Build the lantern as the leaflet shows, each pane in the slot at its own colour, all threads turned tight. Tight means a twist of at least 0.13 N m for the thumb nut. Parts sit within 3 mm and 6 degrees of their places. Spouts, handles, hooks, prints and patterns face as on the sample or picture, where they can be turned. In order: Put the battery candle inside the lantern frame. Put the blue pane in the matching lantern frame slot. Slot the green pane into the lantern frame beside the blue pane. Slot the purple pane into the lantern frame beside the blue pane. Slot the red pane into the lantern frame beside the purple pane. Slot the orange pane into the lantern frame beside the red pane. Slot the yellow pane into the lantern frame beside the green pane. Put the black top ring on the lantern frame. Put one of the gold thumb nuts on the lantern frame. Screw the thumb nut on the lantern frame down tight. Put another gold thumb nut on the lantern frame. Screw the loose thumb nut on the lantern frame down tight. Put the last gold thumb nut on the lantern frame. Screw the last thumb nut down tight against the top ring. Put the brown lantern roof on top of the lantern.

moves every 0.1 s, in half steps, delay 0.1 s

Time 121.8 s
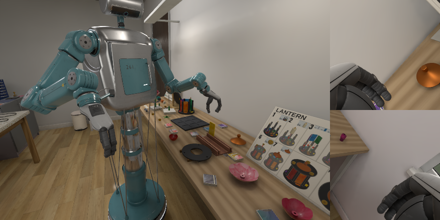C517 R454556356500600500560500420030t515525624i521569625m504570626e375528401 L574573483499600500404499472040t515481624i521426626m504426625e512540539

L500548488t500498500m500503500
R500500500500500500500 L500528500500498500500i500502500
Lt500490498i500506498m500504499
Lt500499500i500501500m500501500
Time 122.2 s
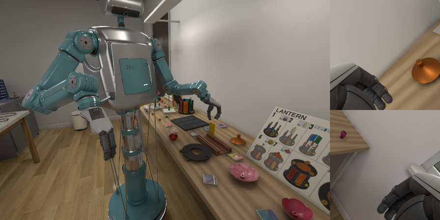C517 R454558356500600500560500420030t515525624i521569625m504570626e374529403 L574581480500600500406500466033t515478624i521430626m504430625e510541533

Lt500493499i500505499m500502499
Lt500502501i500498501m500498501
L498510500t500497500i500503500m500504500
L498532500t500498501i500503501
L496546499t500496500i500504500m500505500
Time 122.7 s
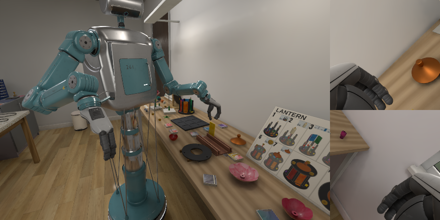C517 R454558356500600500560500420030t515525624i521569625m504570626e374529403 L574582480500600500406500466026t515473624i521433625m504432625e509541533

L498548500t500496500i500505500m500505500
L500536500t500496500i500506500m500505500e500500502
L500518500t500496500m500505500
Lt500496500i500506500m500505500
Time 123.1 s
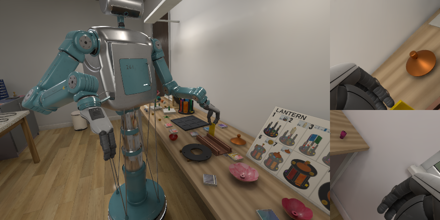C517 R454558356500600500560500420030t515525624i521569625m504570626e374529403 L573591480500600500406500466014t516468624i521439626m504439625e508541532

Lt499496500i500506500m500505500
Lt499496500i500506500m500505500
Lt500496500i500506500m500505500
Lt500495500m500505500
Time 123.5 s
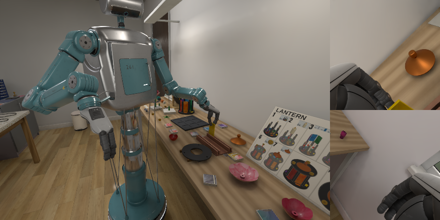C517 R454558356500600500560500420030t515525624i521569625m504570626e374529403 L573592480500600500406500466003t515464624i521446626m504445625e508541533

Lt501496498i500504498m500501499
Lt501490496i499507497m500501498
Lt502484493i499510495m500503497
hold
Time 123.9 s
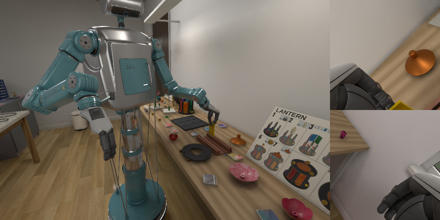C517 R454558356500600500560500420030t515525624i521569625m504570626e374529403 L573592480500600500406500466001t515463625i521448626m504447625e508541533

Lm500504498
Lt501486495i499511496
L500496500
L500474500
L500444500
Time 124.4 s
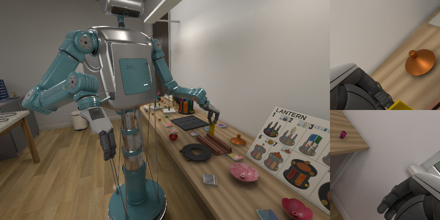C517 R454558356500600500560500420030t515525624i521569625m504570626e374529403 L573592480500600500406500466000t515462624i522448626m504447625e508541533

L500410500500498500500
L501386504500500500500
L498384525500506500500
L495396554500514500500e523488553
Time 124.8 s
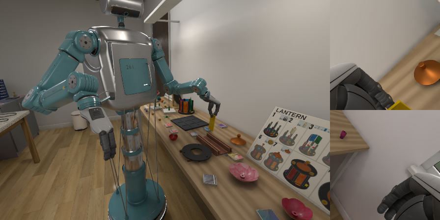C517 R454558356500600500560500420030t515525624i521569625m504570626e374529403 L573578480500600500406500465000t515462624i522449626m504447625e511540533

L489432591500522500500
L487464618500530500500
L485484630500532500500
L485486632500534500500
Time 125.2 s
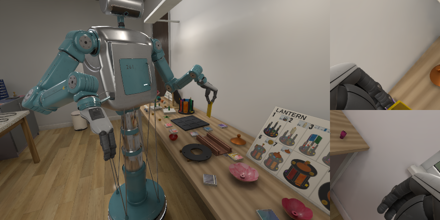C517 R454558356500600500560500420030t515525624i521569625m504570626e374529403 L572559498501600499402501480000t515462624i522449626m504447625e511538551

L485488630500534500500
L485486630500532500500
L485488630500532500500
L485488630500532500500
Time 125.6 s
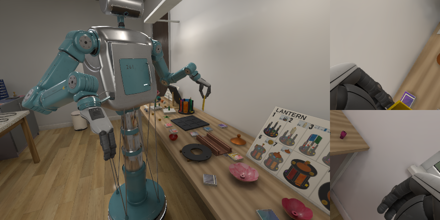C517 R454558356500600500560500420030t515525624i521569625m504570626e374529403 L568556525501600499400501504000t515462624i522449626m504447625e499528582

L485486630502532498500
L485486632502532498500
L487486634502532498500e424456533
L489486633500532498500e437496500
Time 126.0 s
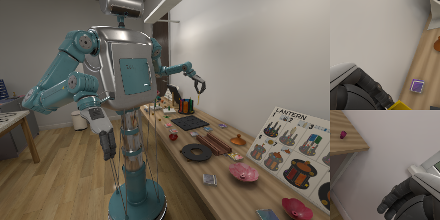C517 R454558356500600500560500420030t515525624i521569625m504570626e374529403 L565553552501600498404502528000t515462624i522449626m504447625e481513599

R500500500 L487486632500534498500e459518484
L485488628500534500500e481502497
L485488628502534500500e505498503
L485490628502534498500e519492507
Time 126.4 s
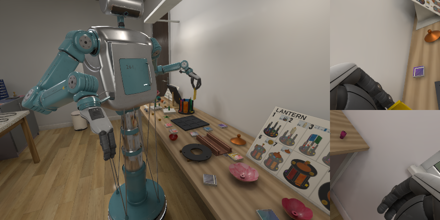C517 R454558356500600500560500420030t515525624i521569625m504570626e374529403 L563551576502600497412503547000t515462624i522449626m504447625e471513599

L487502620502534498500e530486511
L489518607502530500500
L493536568502518500500
L497544529502508500500
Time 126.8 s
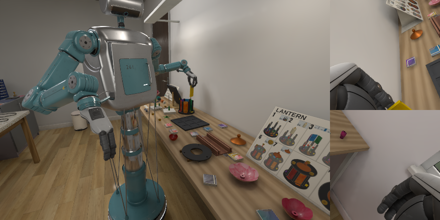C517 R454558356500600500560500420030t515525624i521569625m504570626e374529403 L560551605503600497427505568000t515462624i522449626m504447625e477511601

L499532506
L500512500
hold
hold
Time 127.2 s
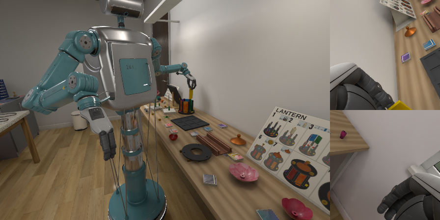C517 R454558356500600500560500420030t515525624i521569625m504570626e374529403 L559557609503600497429504571000t515462624i522449626m504447625e479511601

hold
L500508500498496500500
L500516500496492499500
L500520500495490497500
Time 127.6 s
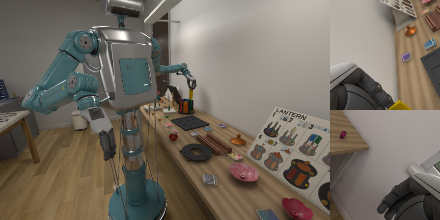C517 R454558356500600500560500420030t515525624i521569625m504570626e374529403 L559558609503600496428505569000t515462624i522449626m504447625e479512600

L500518498495492497500
hold
L500502500500498498500
hold
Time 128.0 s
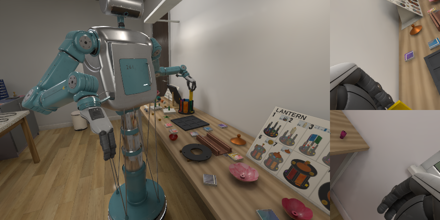C517 R454558356500600500560500420030t515525624i521569625m504570626e374529403 L559561608505600494425508566000t515462624i522449626m504447625e478514599

L500500500t503485495i498511495
hold
hold
L500500500
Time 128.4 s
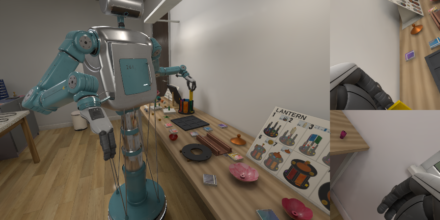C517 R454558356500600500560500420030t515525624i521569625m504570626e374529403 L559561608506600494425508565000t515462624i521449625m504447625e477515599

L500504500498500500500
L498508500
L500510500
L500510500
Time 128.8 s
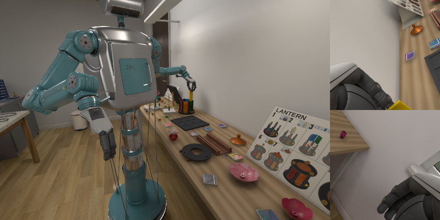C517 R454558356500600500560500420030t515525624i521569625m504570626e374529403 L559562608506600493425509565000t515462624i521449625m504447625e478515598

L500508500
hold
hold
hold
L500520500
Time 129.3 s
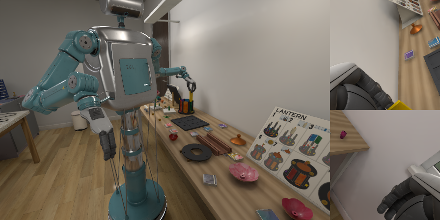C517 R454558356500600500560500420030t515525624i521569625m504570626e374529403 L559563608506600494425509565000t515462624i521449625m504447625e478515598

L500540500
L500554500
L500556500
L500558500
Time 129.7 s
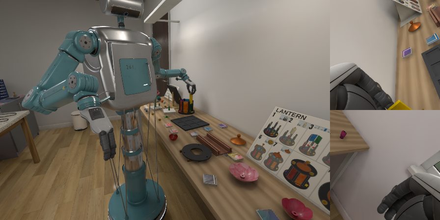C517 R454558356500600500560500420030t515525624i521569625m504570626e374529403 L559570608506600493425509565000t515462624i521449625m504447625e479518596

L500558500
L502556500502500500500
L502552502
L500540502
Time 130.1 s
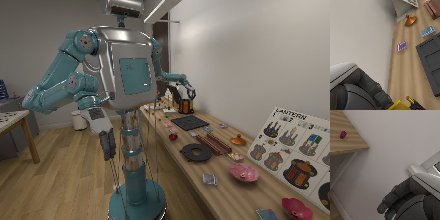C517 R454558356500600500560500420030t515525624i521569625m504570626e374529403 L559583608506600494425509565000t515462624i521449625m504447625e483521593

L500526500
L500512500
L500504500
hold
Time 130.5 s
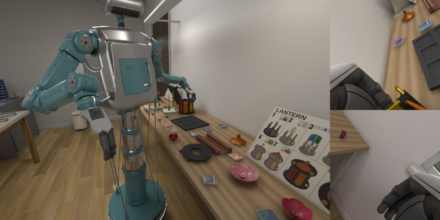C517 R454558356500600500560500420030t515525624i521569625m504570626e374529403 L559589609506600494425508565000t515462624i521449625m504447625e485523592

hold
L500502500t501493498i500506498m500502499
Lt499500500i500501500m500501500
L500500500t500501500i500499500m500499500
Lt500501500i499498500m500498500
L500498500t500502500i500498500m500497500
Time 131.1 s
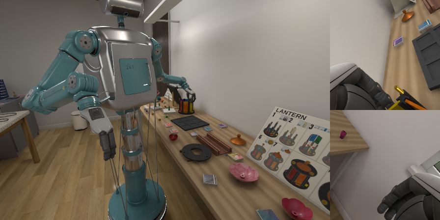C517 R454558356500600500560500420030t515525624i521569625m504570626e374529403 L559589609506600494425508565002t515464624i521447626m504446625e485523592

L500492500t500502500i500497500m500497500
L500472500t500508500i500489500m500491500
L499450496t501512500i500485500m500487500
L493432473500496500500t501509500
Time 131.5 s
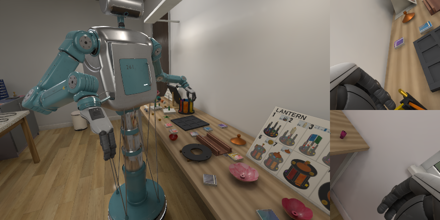C517 R454558356500600500560500420030t515525624i521569625m504570626e374529403 L560585609506600494425508565014t515469624i521440626m504439625e484522592

L489428443500492500500
L481454412500490502500t500501500
L478486388498488502500
L476506378498486502500
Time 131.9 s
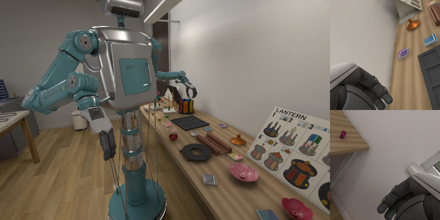C517 R454558356500600500560500420030t515525624i521569625m504570626e374529403 L557574595505600496421507561030t515476624i521431626m504431625e472522592

L476510376498486500500
L476510376498486500500
L478510376500486502500e459520460
L478510376500484502500e469502483
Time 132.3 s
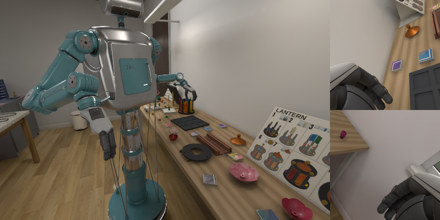C517 R454558356500600500560500420030t515525624i521569625m504570626e374529403 L552576572505600496416506553030t515476624i521431626m504431625e460528583

L476512376498484502500e479494497
L474512379498486502500e491500495
L476510378500486502500e502512486
L476510378500486500500e510522476
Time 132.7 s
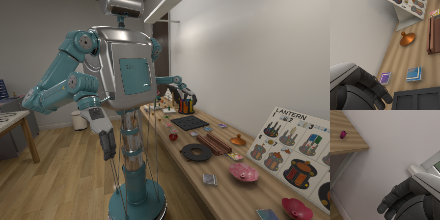C517 R454558356500600500560500420030t515525624i521569625m504570626e374529403 L546578543503600497410504543030t515476624i521431626m504431625e456528580

L476512378500486500500e519528468
L476512378500486502500e528534463
L476510378500486502500e540536459
L476510378500484502500e549538453
